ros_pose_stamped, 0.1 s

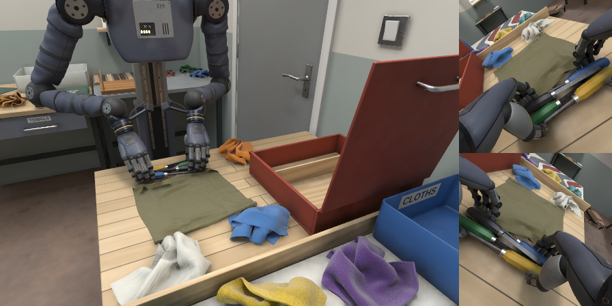R 333 -114 824, -2 18 -98, 99 11 0, 47, tips 15 24 124, 21 89 126, 4 84 125, -12 82 122, -27 86 109. L 338 31 825, -2 -18 -98, -100 10 0, 55, tips 15 -14 124, 21 -82 125, 4 -86 125, -12 -84 121, -28 -82 109. Base. Camera 1165 -195 1304, -81 37 -46, 41 91 1
right_pose: {position: {x: 0.3330, y: -0.1142, z: 0.8245}, orientation: {x: -0.664, y: -0.743, z: -0.059, w: 0.065}}
right_gripper: {position: 0.0472}
right_thumb: {thumb_x: 0.0152, thumb_y: 0.0244, thumb_z: 0.1236}
right_index: {index_x: 0.0206, index_y: 0.0889, index_z: 0.1264}
right_middle: {middle_x: 0.0040, middle_y: 0.0843, middle_z: 0.1251}
right_ring: {ring_x: -0.0123, ring_y: 0.0823, ring_z: 0.1216}
right_little: {little_x: -0.0272, little_y: 0.0860, little_z: 0.1090}
left_pose: {position: {x: 0.3381, y: 0.0311, z: 0.8248}, orientation: {x: 0.669, y: -0.738, z: 0.061, w: 0.066}}
left_gripper: {position: 0.0550}
left_thumb: {thumb_x: 0.0153, thumb_y: -0.0139, thumb_z: 0.1242}
left_index: {index_x: 0.0208, index_y: -0.0816, index_z: 0.1255}
left_middle: {middle_x: 0.0038, middle_y: -0.0861, middle_z: 0.1250}
left_ring: {ring_x: -0.0125, ring_y: -0.0842, ring_z: 0.1214}
left_little: {little_x: -0.0276, little_y: -0.0824, little_z: 0.1092}
base: {forward: 0.0000, left: 0.0000, turn_left: 0.000}

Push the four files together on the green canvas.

right_pose: {position: {x: 0.3327, y: -0.1146, z: 0.8204}, orientation: {x: -0.664, y: -0.743, z: -0.058, w: 0.066}}
right_gripper: {position: 0.0307}
right_thumb: {thumb_x: 0.0142, thumb_y: 0.0313, thumb_z: 0.1226}
right_index: {index_x: 0.0206, index_y: 0.0875, index_z: 0.1265}
right_middle: {middle_x: 0.0042, middle_y: 0.0772, middle_z: 0.1248}
right_ring: {ring_x: -0.0123, ring_y: 0.0828, ring_z: 0.1216}
right_little: {little_x: -0.0273, little_y: 0.0860, little_z: 0.1090}
left_pose: {position: {x: 0.3388, y: 0.0311, z: 0.8235}, orientation: {x: 0.670, y: -0.737, z: 0.059, w: 0.068}}
left_gripper: {position: 0.0340}
left_thumb: {thumb_x: 0.0163, thumb_y: -0.0283, thumb_z: 0.1224}
left_index: {index_x: 0.0208, index_y: -0.0746, index_z: 0.1245}
left_middle: {middle_x: 0.0038, middle_y: -0.0793, middle_z: 0.1241}
left_ring: {ring_x: -0.0125, ring_y: -0.0822, ring_z: 0.1214}
left_little: {little_x: -0.0276, little_y: -0.0794, little_z: 0.1091}
base: {forward: 0.0001, left: 0.0000, turn_left: 0.000}
